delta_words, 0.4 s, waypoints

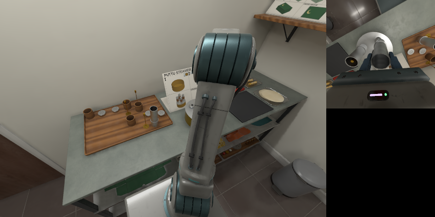R 235 427 558, -1 100 0, -100 -1 -7, 49. Base. Head -23 44. Camera 1545, 0 70 71, 100 0 0

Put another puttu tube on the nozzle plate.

R right 13 down 13 near 3 ccw 1 close 10 B500500500
